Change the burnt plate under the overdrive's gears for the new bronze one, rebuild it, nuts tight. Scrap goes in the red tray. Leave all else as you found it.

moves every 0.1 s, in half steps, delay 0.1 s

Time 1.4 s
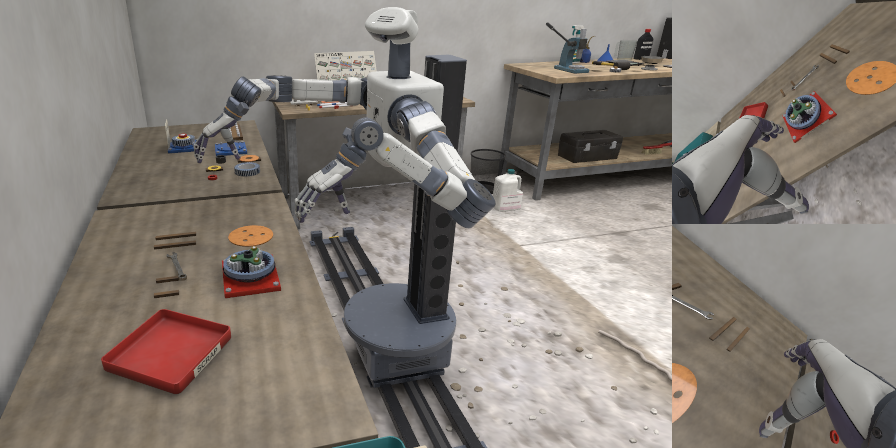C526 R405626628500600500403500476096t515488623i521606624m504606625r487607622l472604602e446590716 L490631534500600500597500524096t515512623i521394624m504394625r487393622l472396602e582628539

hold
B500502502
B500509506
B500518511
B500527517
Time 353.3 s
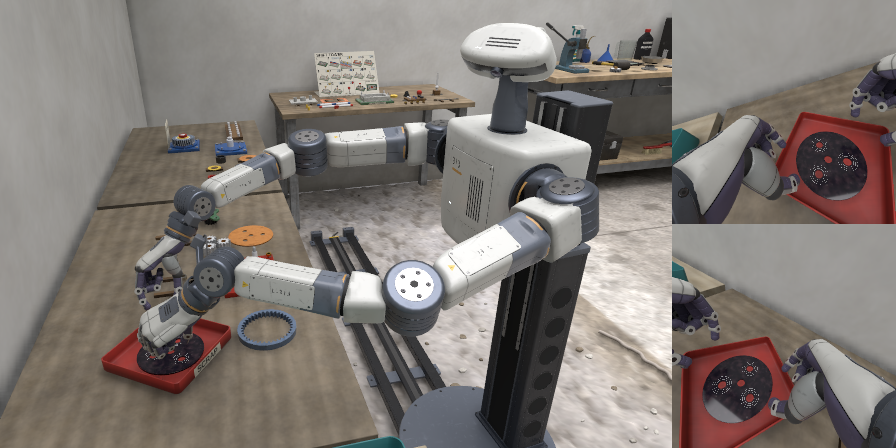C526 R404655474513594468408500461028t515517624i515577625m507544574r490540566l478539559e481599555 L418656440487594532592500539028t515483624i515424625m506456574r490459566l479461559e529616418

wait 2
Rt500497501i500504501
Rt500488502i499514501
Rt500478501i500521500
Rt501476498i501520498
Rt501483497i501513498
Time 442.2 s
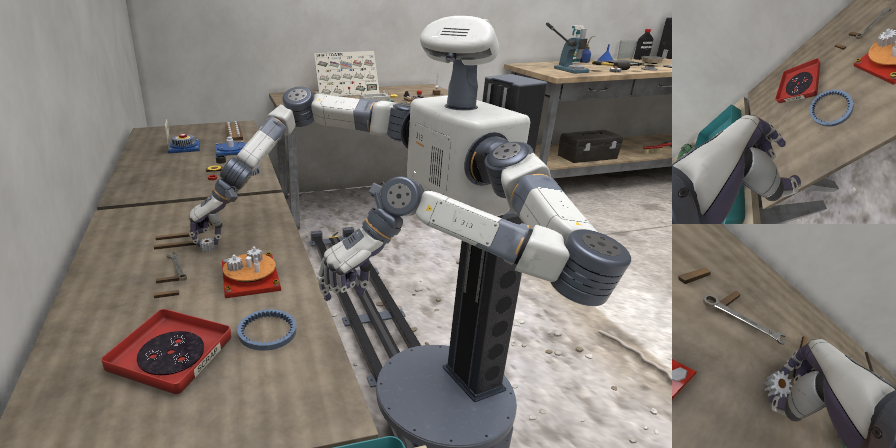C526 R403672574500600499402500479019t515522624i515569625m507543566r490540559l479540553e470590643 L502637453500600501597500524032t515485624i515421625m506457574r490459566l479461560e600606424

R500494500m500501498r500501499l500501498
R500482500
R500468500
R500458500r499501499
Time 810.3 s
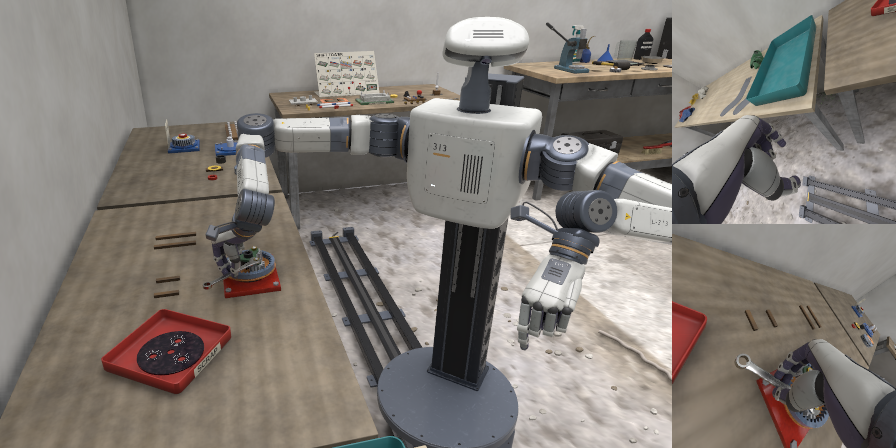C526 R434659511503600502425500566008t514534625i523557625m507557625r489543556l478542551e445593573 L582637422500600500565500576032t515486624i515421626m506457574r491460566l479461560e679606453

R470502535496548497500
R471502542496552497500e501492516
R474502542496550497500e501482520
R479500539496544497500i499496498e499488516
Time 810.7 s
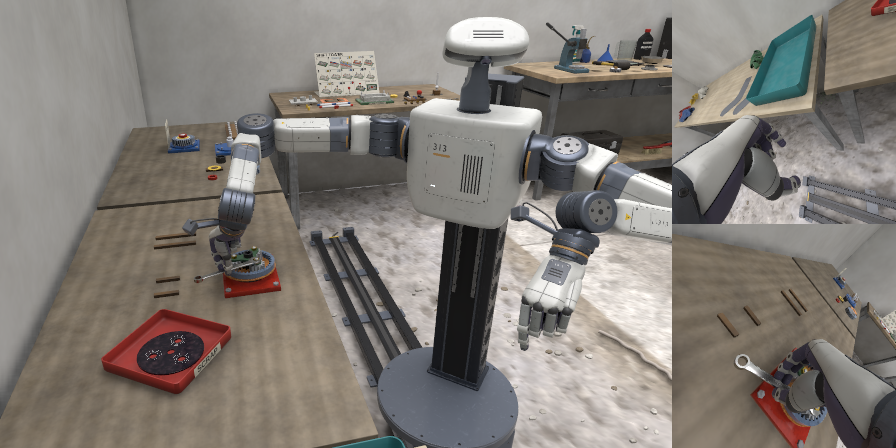C526 R429659516505600499450503586009t515533625i523556624m507556624r489543556l478542551e445594574 L582637422500600500565500576032t515486624i515421626m506457574r491460566l479461560e679606453

R487500530498528500500t503523492m499495498e500496514
R493502519500512500500i500498499
hold
hold
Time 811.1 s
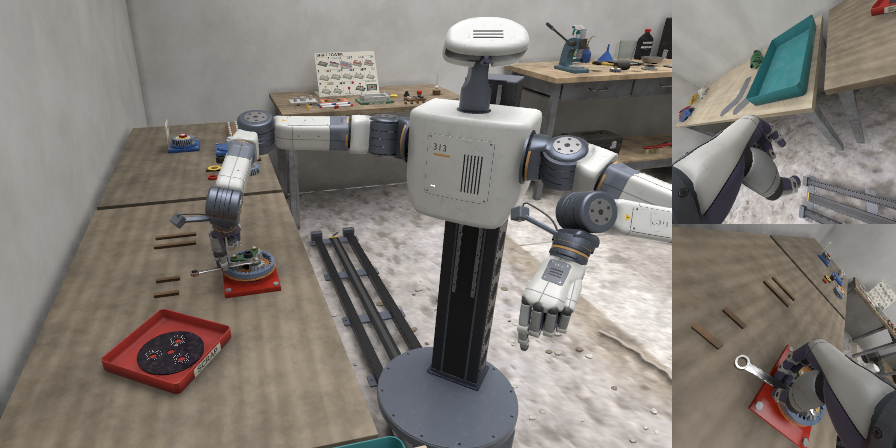C526 R428659519505600496465505593009t514532625i523556624m506556624r489543556l478542551e445592576 L582637422500600500565500576032t515486624i515421626m506457574r491460566l479461560e679606453

R500500502508496503500
R503500494511494504500e501494470
R506500489513490504500i499497499
R506500487511488504500e503484468
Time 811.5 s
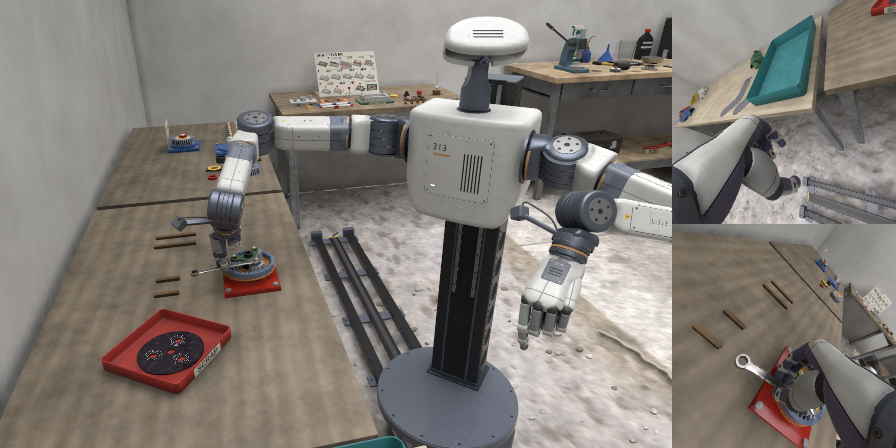C526 R428659518503600501463500593009t515534625i524557624m506557625r489543556l478542551e446592573 L582637422500600500565500576032t515486624i515421626m506457574r491460566l479461560e679606453

R505502493508490503500t503522492i499494498m500492496
R503500496t503520493m500491496
hold
hold
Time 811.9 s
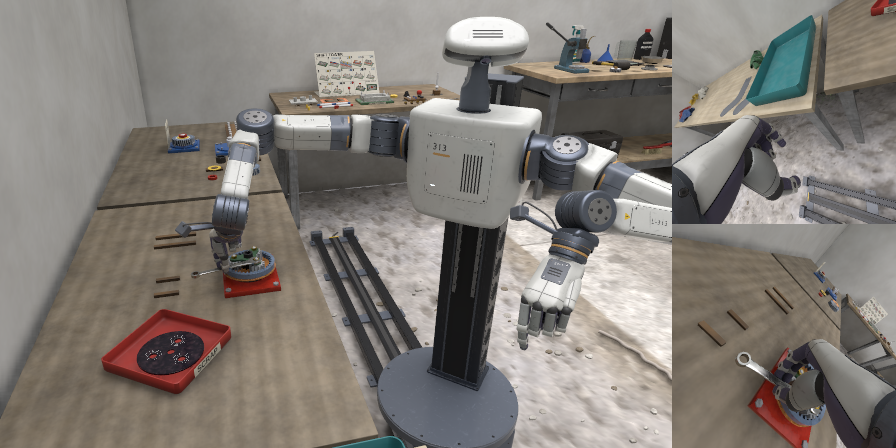C526 R429659517501600506458495591008t515536624i524559625m507559626r489543556l478542551e446590569 L582637422500600500565500576032t515486624i515421626m506457574r491460566l479461560e679606453

R498500498
R495498495e501494494
R493498493498500502500e502488490
R491498492e502486490
R493498493e502490490
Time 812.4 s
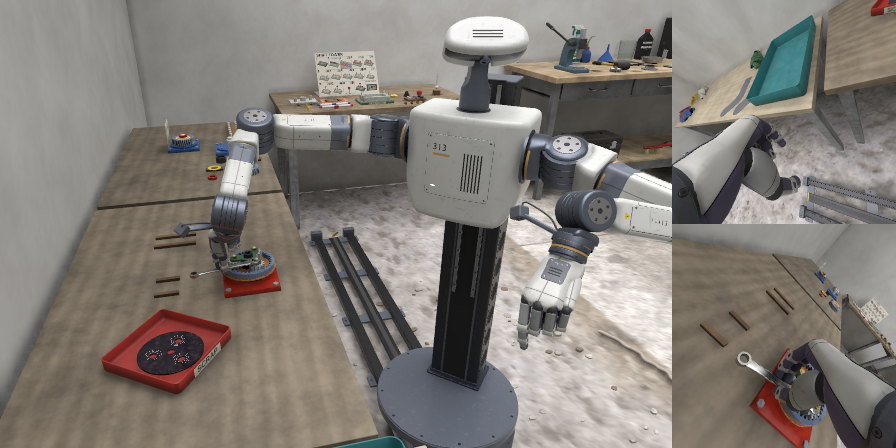C526 R428659516501600505458496591008t515536624i524559625m507559626r489543556l478542551e446589568 L582637422500600500565500576032t515486624i515421626m506457574r491460566l479461560e679606453

R491496492500500502500
hold
R496498497500500502500
Rt501519493i498491497m499490495
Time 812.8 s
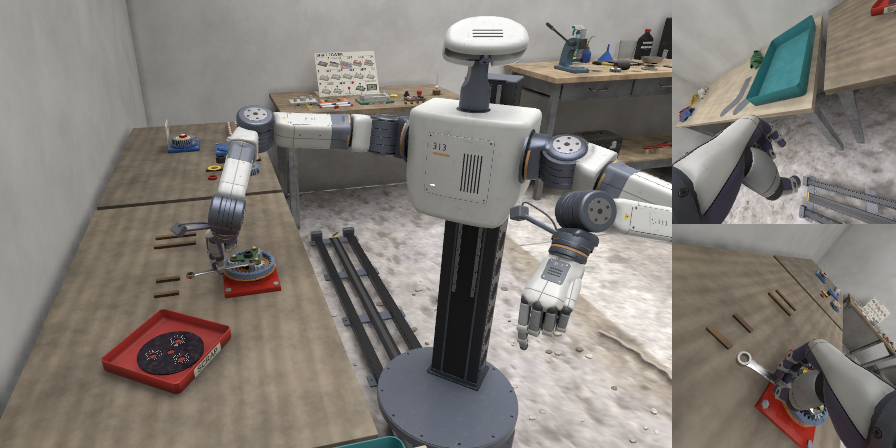C526 R426659515500600505458496591008t516536624i524559625m507559626r489543556l478542551e446587567 L582637422500600500565500576032t515486624i515421626m506457574r491460566l479461560e679606453

hold
hold
R496496497
R491490492
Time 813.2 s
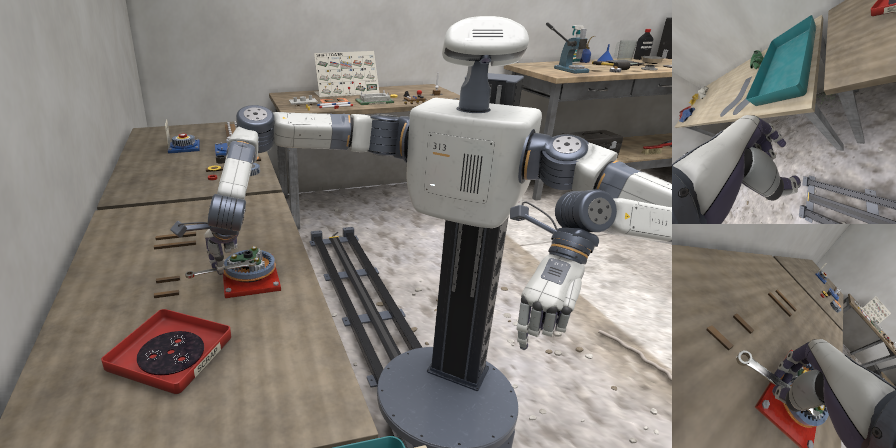C526 R426659515500600504458496591008t515536624i523559625m506559626r489543556l478542551e446587567 L582637422500600500565500576032t515486624i515421626m506457574r491460566l479461560e679606453

R489484492
R491484492
R497490495
hold
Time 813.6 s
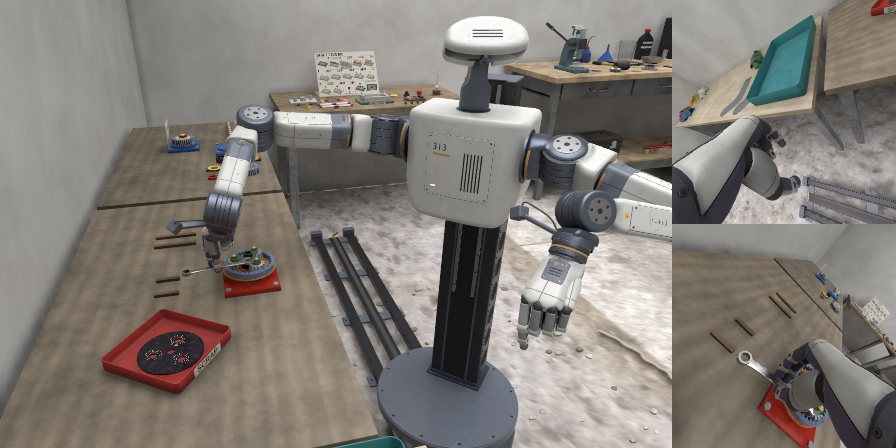C526 R425657514500600505458496591008t515536624i523559625m506559626r489543556l478542551e447586566 L582637422500600500565500576032t515486624i515421626m506457574r491460566l479461560e679606453

R500498500
hold
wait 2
R505496497500494500500
R512492492500486500500
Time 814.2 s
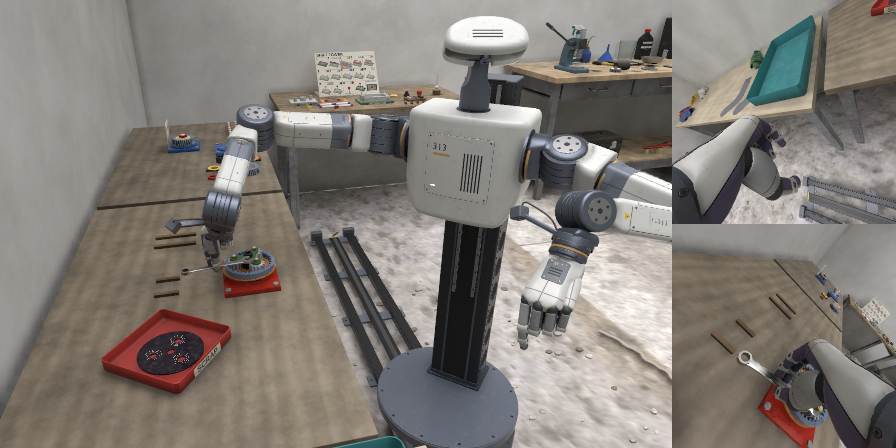C526 R424656513500600505458496591008t515536624i523559625m506559626r489543556l478542551e447586566 L582637422500600500565500576032t515486624i515421626m506457574r491460566l479461560e679606453

R526494480500464498500
R540498470500442498500
R555500461502422498500
R564502458502412498500
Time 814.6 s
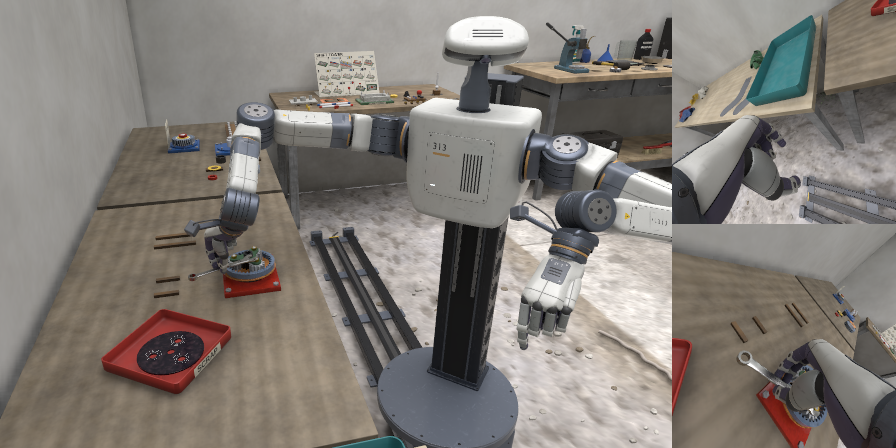C526 R430655509499600505434496575008t515536624i523559625m506559625r489543556l478542551e447585566 L582637422500600500565500576032t515486624i515421626m506457574r491460566l479461560e679606453

R563502466502416498500e500486514
R557500477500428498500e501484516
R553498487500436498500e500488522
R552498493500438500500
